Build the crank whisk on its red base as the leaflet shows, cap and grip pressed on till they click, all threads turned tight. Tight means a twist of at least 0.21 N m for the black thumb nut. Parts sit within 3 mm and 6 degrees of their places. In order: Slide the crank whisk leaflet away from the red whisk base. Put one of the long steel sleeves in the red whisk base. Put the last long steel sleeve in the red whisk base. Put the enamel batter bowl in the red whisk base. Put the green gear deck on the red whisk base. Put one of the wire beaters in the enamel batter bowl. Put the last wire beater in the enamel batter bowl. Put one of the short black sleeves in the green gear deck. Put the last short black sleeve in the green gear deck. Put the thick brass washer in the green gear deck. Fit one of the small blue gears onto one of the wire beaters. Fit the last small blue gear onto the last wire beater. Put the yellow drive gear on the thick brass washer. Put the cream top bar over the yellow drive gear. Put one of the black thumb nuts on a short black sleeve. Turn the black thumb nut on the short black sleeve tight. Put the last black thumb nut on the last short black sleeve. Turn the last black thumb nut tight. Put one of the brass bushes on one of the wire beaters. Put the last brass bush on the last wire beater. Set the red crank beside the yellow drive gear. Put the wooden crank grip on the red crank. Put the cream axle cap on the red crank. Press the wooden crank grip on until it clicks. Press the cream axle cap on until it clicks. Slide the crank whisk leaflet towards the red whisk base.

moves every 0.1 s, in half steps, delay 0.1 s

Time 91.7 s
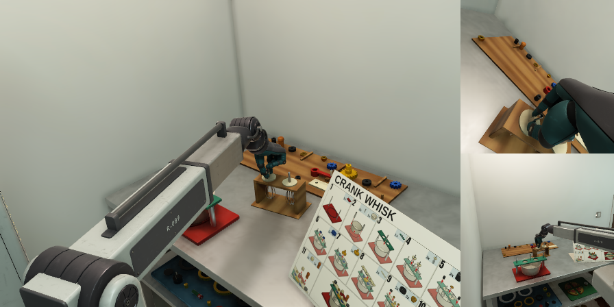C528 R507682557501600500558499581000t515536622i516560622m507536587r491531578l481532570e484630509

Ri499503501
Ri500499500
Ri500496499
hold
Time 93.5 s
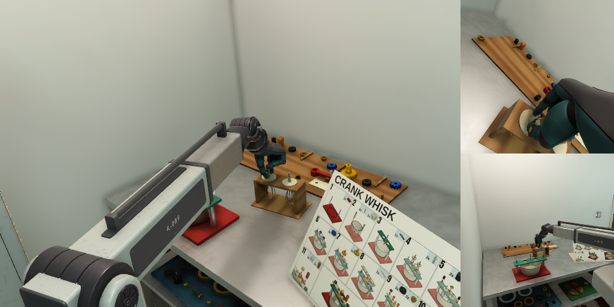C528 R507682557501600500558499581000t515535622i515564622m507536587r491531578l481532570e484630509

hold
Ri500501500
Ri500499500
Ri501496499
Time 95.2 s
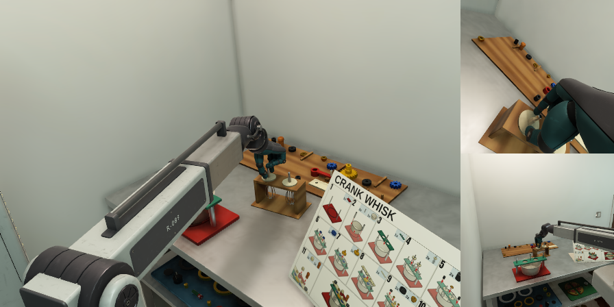C528 R507680557501600500558499581008t515529622i515567623m507536587r491531578l481532570e484630509

R504446498
R503444500
R503460500
R501478498
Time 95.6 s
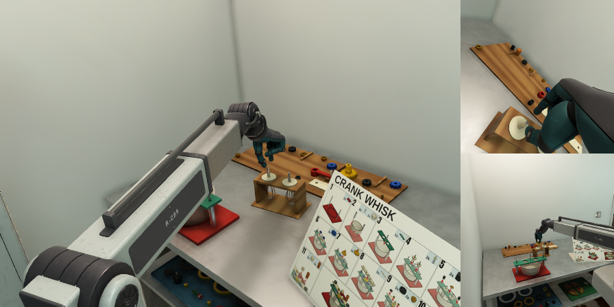C528 R507670557501600500558499581008t515528622i515567623m507536587r491531578l481532570e484621509

hold
R503496500
hold
hold
R503520500
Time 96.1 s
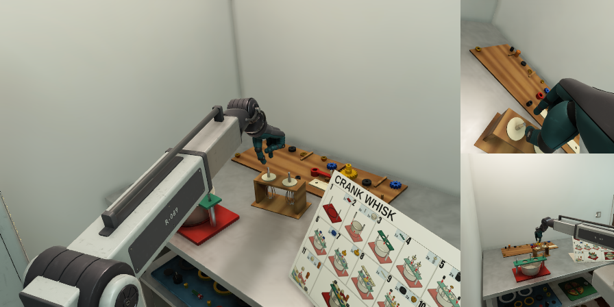C528 R507668557501600500558500581008t515528622i515567623m507536587r491531578l481532570e484619509

R503540500499500502500
R503552500
R503556500
R503544500
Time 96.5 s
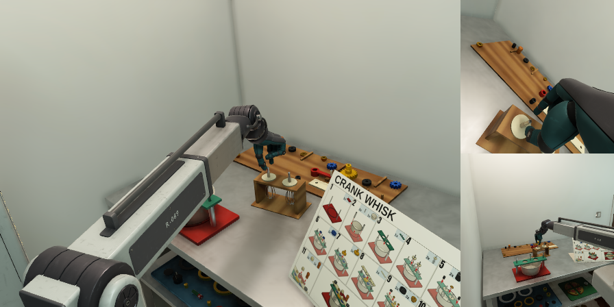C528 R507675557500600500558500581008t515528622i515567623m507536587r491531578l481532570e484624510

R501528498
hold
hold
hold
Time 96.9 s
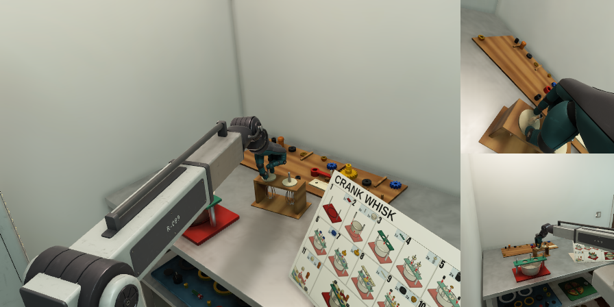C528 R507682557500600500558500581008t515528622i515567623m507536587r491531578l481532570e484630510

Rt500503500
Rt500505500i500499500
hold
Rt500504500
Rt500504500i500498500
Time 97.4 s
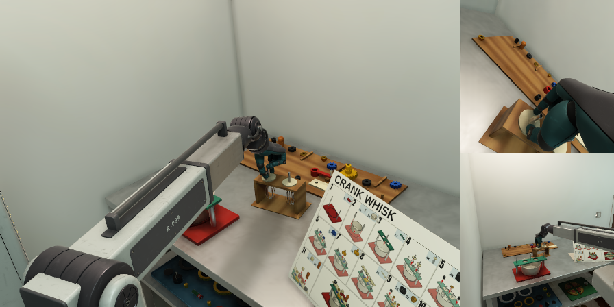C528 R507682557500600500558500581004t515532622i515566623m507536587r491531578l481532570e484630510

Rt500504500
Ri500498500
Rt500503500i501497499
Rt500503500i501495499
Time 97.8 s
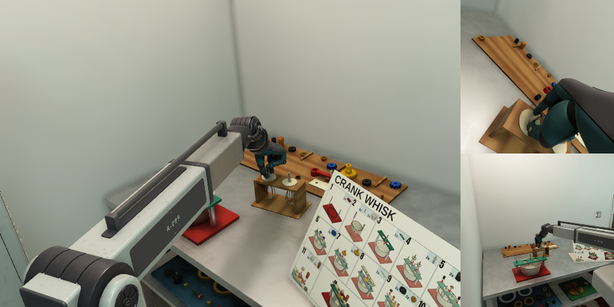C528 R507682557500600500558500581000t515536622i515565623m507536587r491531578l481532570e484630510

Rt500503500i500498500
Rt500499500i499503501
Ri499503501
Ri500499500
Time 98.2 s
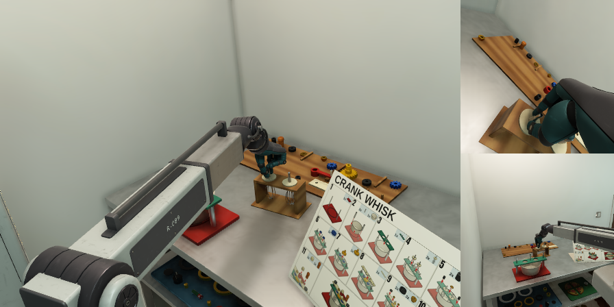C528 R507682557500600500558500581000t515538622i516562622m507536587r491531578l481532570e484630510

Ri501496499
Ri501495499
hold
Ri499504501
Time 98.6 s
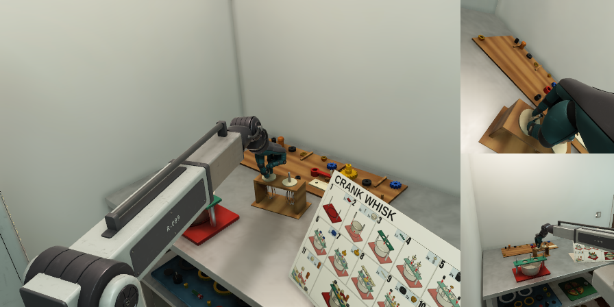C528 R507682557500600500558500581000t515536622i516560622m507536587r491531578l481532570e484630510

Ri499504501
hold
Ri500498500
Ri501496499
Ri501495499
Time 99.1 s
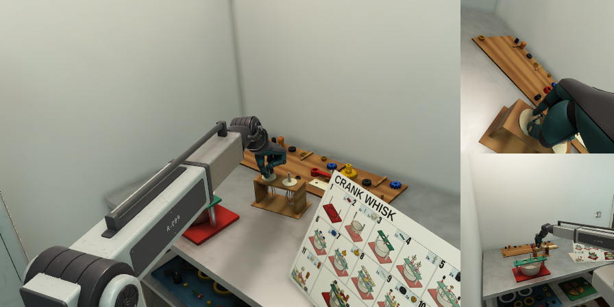C528 R507682557500600500558500581000t515536622i516562622m507536587r491531578l481532570e484630510

hold
Ri499504501
Ri499504501
hold
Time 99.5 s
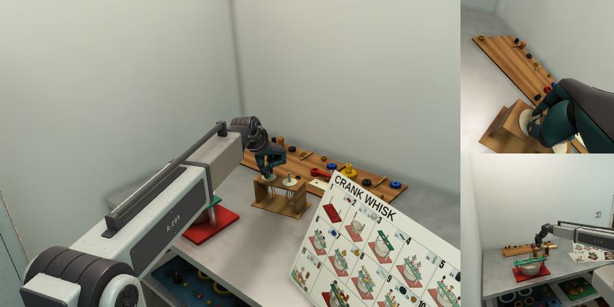C528 R507682557500600500558500581000t515536622i516561622m507536587r491531578l481532570e484630510

Ri500498500
Ri501496499
Ri501495499
hold
Ri499504501
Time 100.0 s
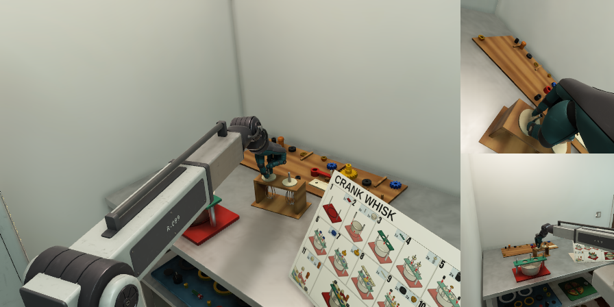C528 R507682557500600500558500581000t515536622i516559622m507536587r491531578l481532570e484630510

Ri499507501
Rt501508498i499500500m500500499r500500499l501500500
Rt501514496i501492498m500498496r500499496l502499497
Rt500501500i500499500m499500500r500501500l501500500
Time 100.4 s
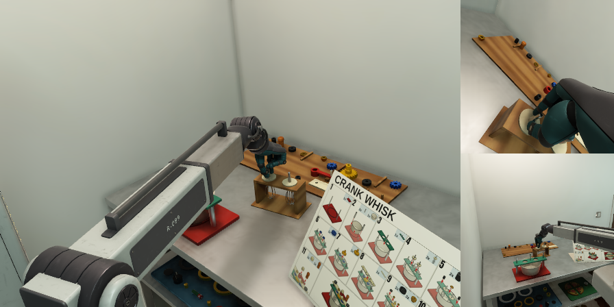C528 R507682557500600500558500581000t515539622i516562622m507536587r491531578l481532570e484630510

Rt499499500i500499500m500500501r500500501
Rt500504498i501493499m500500499r500500499l500500501
Rt501511495i502487496m500498496r500499496l501499497
Rt501514494i502485496l502499496
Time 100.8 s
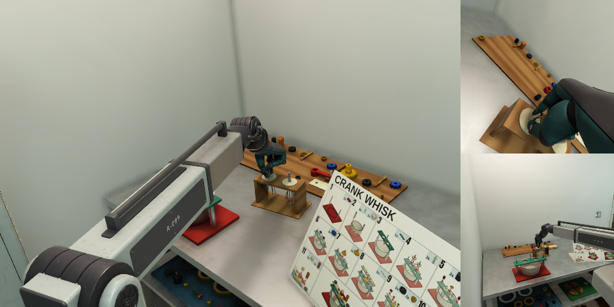C528 R507682557500600500558500581000t515539621i516560622m506536586r491531577l482532570e484630510

Ri502487496m500498496r500499496
Rt501514494m501498496r500499496l502500496
Rm501498496r500499496l501500496
Rm500499496r500499496
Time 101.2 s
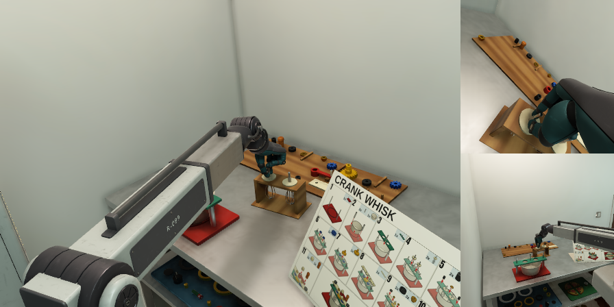C528 R507682557500600500558500581000t515540621i516559622m507534582r492530573l483531564e484630510

Rm500499496r500499496l501500496
hold
R503490500t502514495m500499496r500499496l501500497
R503472500m500499496r500499496l500500497
R501448498
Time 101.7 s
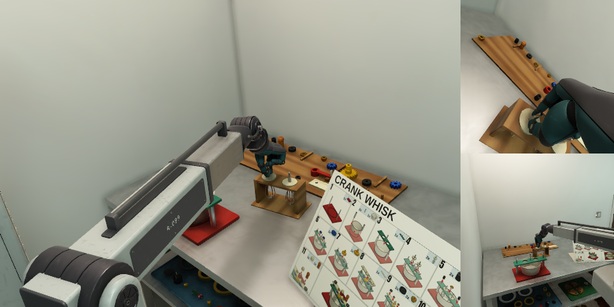C528 R507681558500600500558500581000t515540621i516559622m507534578r492529568l483531560e484629510

R501426498m500499496r500500496
R501412498m500499496
R500406497
R489414494i502486496m501500496r500501498
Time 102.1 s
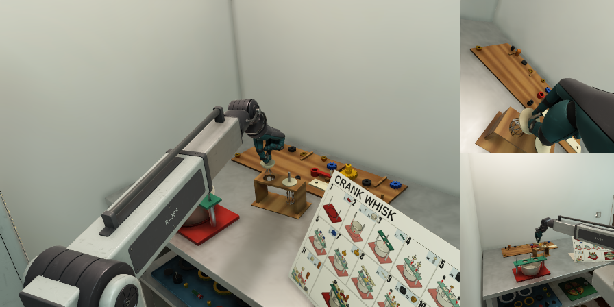C528 R507667557500600500558500581000t515541621i516559622m506533574r492528565l483531557e484617510

R472428490500502500500
R451448483500506500500
R429466476500508500500
R418478471500508500500
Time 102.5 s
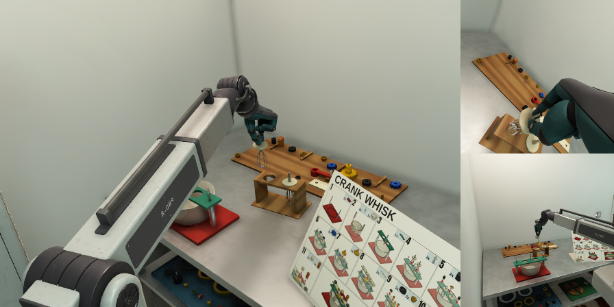C528 R501651555500600500560500580000t515540622i516559622m507533570r492529564l483531557e478604508

R412482469502508501500
R412484469500508503500
R412484469499508502500
R410484470499508502500
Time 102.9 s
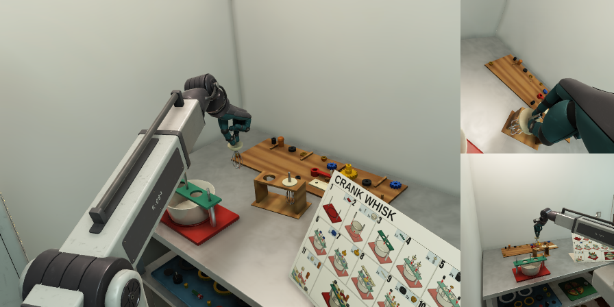C528 R482647549500600501565500576000t515540622i516559622m507533570r492529564l483531557e461601501

R410484470499508502500
R418486471499508502500
R428486474499508502500
R446490481
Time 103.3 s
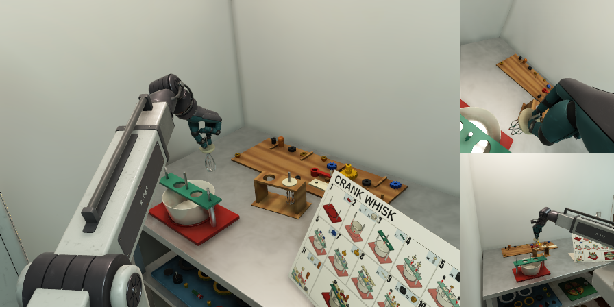C528 R462644543500600500570500572000t515540622i516559622m507533570r492529564l483531557e443599495

R465494489500502500500
R482496493500502500500
hold
R503500500499500502500
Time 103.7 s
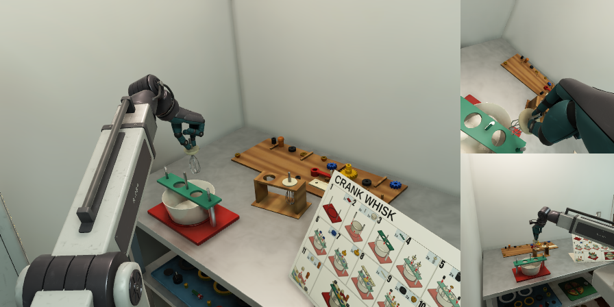C528 R453642540500600500572499570000t515540622i516559622m507533570r492529564l483531557e435598493

hold
hold
hold
R501518498499500502500
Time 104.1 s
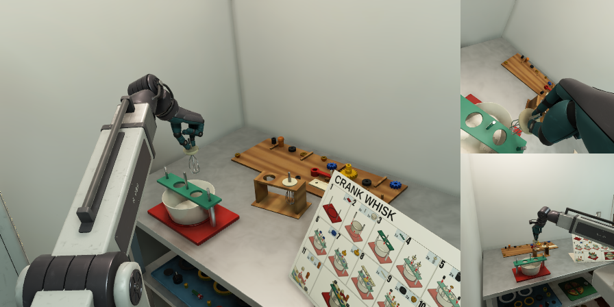C528 R453642540500600500572500570000t515540622i516559622m507533570r492529564l483531557e435598493

R498540499
R497562497499500504500
R497578497498500506500
R498586499
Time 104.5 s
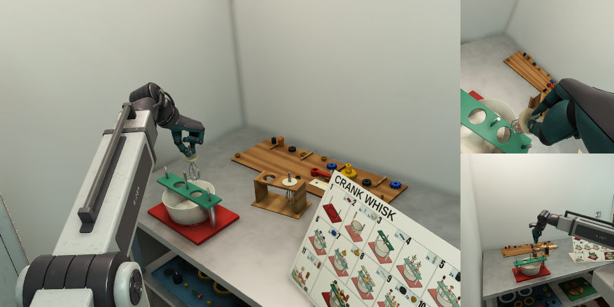C528 R452650539498600499572502570000t515540622i516559622m507533570r492529564l483531557e435604493

R501584498
R503576500
R503566500
R503546500
